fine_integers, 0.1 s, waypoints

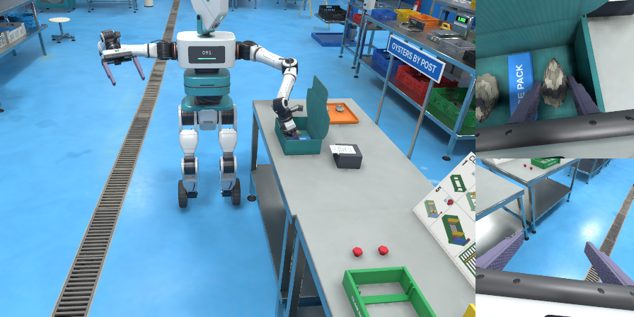R 515 -371 379, 71 40 -58, 49 -87 0, 128. L 550 465 30, -1 47 -88, 100 1 -1, 55. Base. Camera 2205 -39 972, -85 9 -52, 10 100 2
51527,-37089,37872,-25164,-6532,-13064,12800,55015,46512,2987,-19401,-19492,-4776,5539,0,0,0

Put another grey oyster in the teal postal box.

51520,-37092,37872,-25134,-6658,-13018,12800,55016,46512,2288,-19431,-19477,-4776,6839,-5,-1,1
